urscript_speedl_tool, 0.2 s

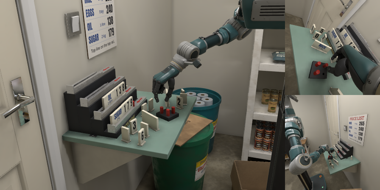R 64 451 1070, -13 99 -5, -91 -14 -40, 14, tips 15 26 124, 15 67 125, 7 44 74, -10 41 66, -22 39 59. Base. Camera 1331, -1 37 93, 100 4 0

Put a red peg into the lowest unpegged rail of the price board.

speedl(in_tool([0.003, -0.001, 0.005, -0.01, -0.01, -0.03]), a=5)
rq_move(216)
set_thumb([0.000, 0.000, 0.000])
set_index([0.000, 0.000, 0.000])
set_middle([0.000, 0.000, 0.000])
set_ring([0.000, 0.000, 0.000])
set_little([0.000, 0.000, 0.000])
set_base([0.000, 0.000, 0.00])
